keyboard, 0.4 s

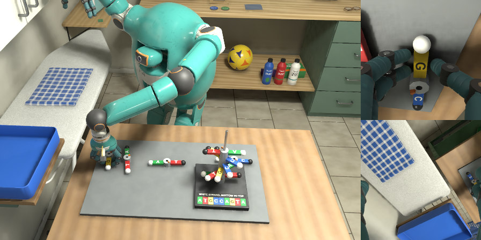R -390 491 1256, 0 100 0, 83 0 -56, 126, tips 0 -75 146, 12 74 147, -12 74 147. L -266 917 862, -1 99 16, -100 0 -9, 23, tips 0 21 145, 12 -20 147, -12 -20 147. Base. Camera 949, 0 64 77, 100 0 0

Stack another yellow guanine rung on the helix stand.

L> f2
